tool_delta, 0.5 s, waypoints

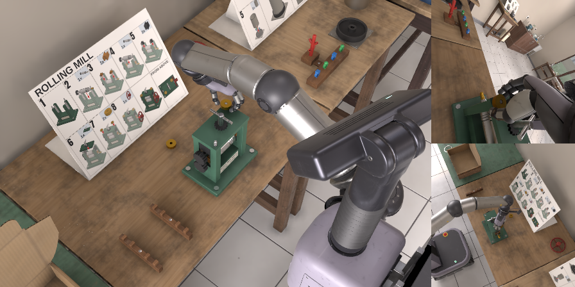R 29 1050 904, 0 100 0, 99 0 -12, 32, tips 12 18 105, 18 62 106, 3 62 106, -10 56 102. Base. Camera 1241, 0 81 59, 100 0 0

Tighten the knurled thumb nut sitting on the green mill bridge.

R497499499500500363502t500499500i500501499m500501500r500506500 B500500500
